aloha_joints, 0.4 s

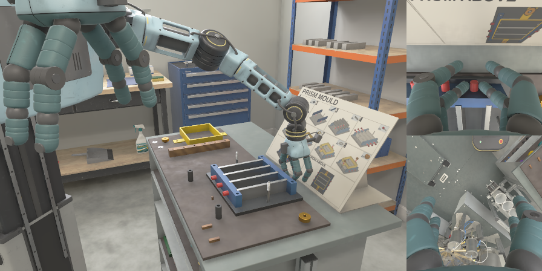R joints -43 132 60 105 -59 90 139, 428 -196 456, 0 0 -100, 0 100 0, 112, tips 19 -66 131, 19 66 131, -19 66 131, -19 -66 131. L joints 70 48 -112 46 -77 52 -47, 507 495 50, 5 5 -100, 71 -70 0, 32, tips 18 24 131, 19 -24 131, -19 -16 129, -19 15 129. Torso joints 890. Base. Camera 658 -402 539, -44 82 -37, 89 46 -3
[1.221, 0.844, -1.947, 0.805, -1.344, 0.911, -0.821, 0.29, 0.018, 0.024, 0.131, 0.019, -0.024, 0.131, -0.019, -0.016, 0.129, -0.019, 0.015, 0.129, -0.750, 2.309, 1.044, 1.824, -1.028, 1.564, 2.420, 1.00, 0.019, -0.066, 0.131, 0.019, 0.066, 0.131, -0.019, 0.066, 0.131, -0.019, -0.066, 0.131, 0.890, 0.000, 0.000, 0.000]

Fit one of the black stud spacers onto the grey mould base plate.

[1.418, 1.027, -1.991, 1.185, -1.501, 1.007, -0.720, 0.29, 0.018, 0.025, 0.131, 0.019, -0.024, 0.131, -0.019, -0.023, 0.130, -0.019, 0.023, 0.130, -0.749, 2.308, 1.044, 1.826, -1.028, 1.565, 2.420, 1.00, 0.019, -0.066, 0.131, 0.019, 0.066, 0.131, -0.019, 0.066, 0.131, -0.019, -0.066, 0.131, 0.890, 0.000, 0.000, 0.000]
